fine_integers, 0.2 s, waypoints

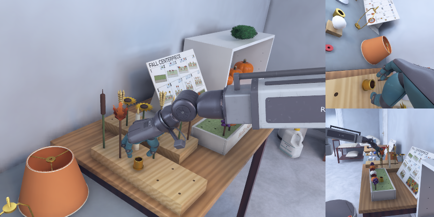R 672 -93 103, 10 -35 -93, 97 26 1, 42, tips 15 19 122, 23 76 123, 7 76 123, -8 31 78, -18 32 70. Base. Camera 509 574 579, 14 -89 -42, -98 -19 9
67154,-9326,10279,17258,22405,-3133,4204,1505,1892,12187,2345,7609,12280,658,7582,12266,-835,3121,7838,-1833,3222,7030,0,0,0

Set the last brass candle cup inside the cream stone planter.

67317,-9240,7798,17253,22399,-3129,4002,1505,1992,12187,2345,7509,12280,652,7537,12259,-834,3115,7819,-1810,3232,7044,-17,11,-1
